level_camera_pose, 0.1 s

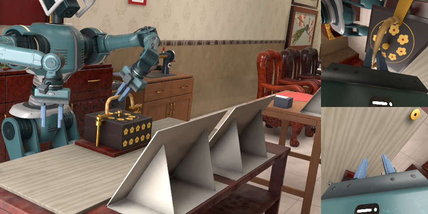R -331 401 1395, 1 100 0, -99 1 -12, 41. L -134 352 1707, -52 84 18, 70 54 -47, 13. Base. Camera 1406, 2 22 98, 100 -9 0
R417600599501600500401501488041 L466588677448584518570554453013 B500500500

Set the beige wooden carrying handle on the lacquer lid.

L467591677452586515573549452000
